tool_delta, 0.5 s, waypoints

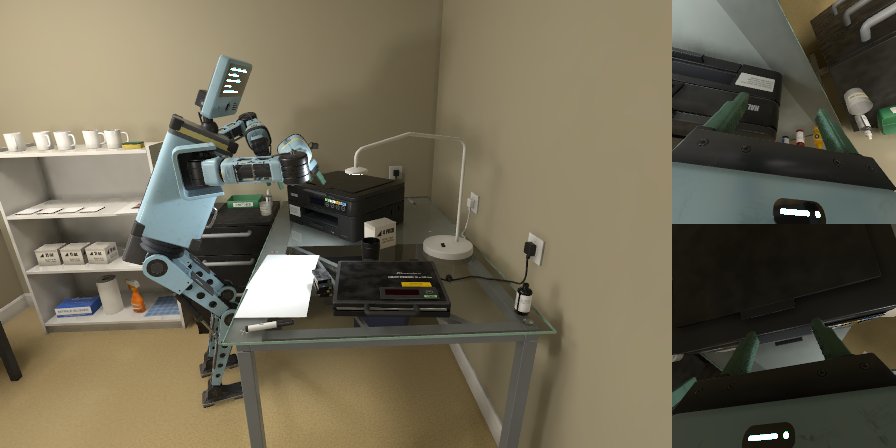R -97 363 1596, 44 79 43, 69 1 -72, 75. L -313 417 1746, 21 95 22, -70 -1 72, 94. Base. Camera 621, -1 34 94, 100 3 0

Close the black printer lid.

R495500453500500500535 L500500500500500500516 B500500500
